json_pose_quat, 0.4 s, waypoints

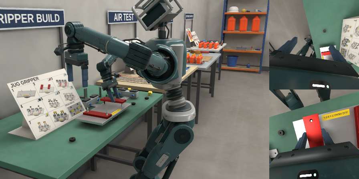R 298 -93 90, -37 13 -92, 35 93 -1, 50. L 381 383 316, 0 0 -100, 71 -71 0, 110. Base. Camera 65 1425 578, 7 -96 -27, -100 -8 0
{"right": {"position": [0.298, -0.093, 0.090], "rotation": [0.197, -0.177, -0.964, -0.033], "gripper": 0.050}, "left": {"position": [0.381, 0.383, 0.316], "rotation": [0.002, 0.924, 0.383, 0.000], "gripper": 0.110}, "base": [0.000, 0.000, 0.000]}

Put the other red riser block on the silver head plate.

{"right": {"position": [0.299, -0.094, 0.070], "rotation": [0.197, -0.176, -0.964, -0.034], "gripper": 0.040}}
